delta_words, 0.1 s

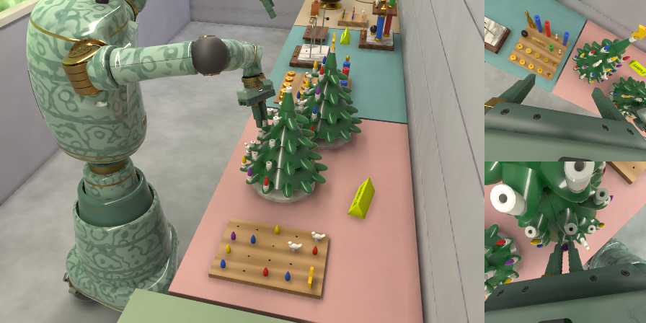R 58 728 1205, 20 95 -23, -77 1 -64, 12. L 100 497 1592, 50 87 -1, 0 -1 -100, 110. Base. Camera 901, 0 59 81, 100 1 0

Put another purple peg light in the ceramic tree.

R right 1 down 5 near 1 close 6 L right 0
